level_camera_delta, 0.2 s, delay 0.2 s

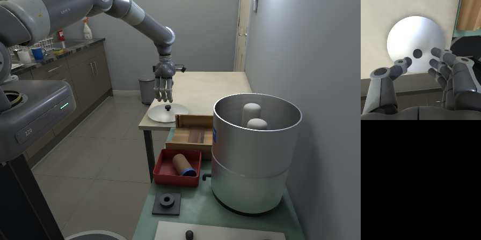R -87 440 1052, -2 100 -8, -24 -8 -97, 44, tips 0 -35 176, 30 33 179, 0 32 178, -30 32 178. Base. Camera 547, -2 49 87, 100 4 0

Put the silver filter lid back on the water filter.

R499505502501498500499t500500499i500500500m500500500r500500500 B500500500
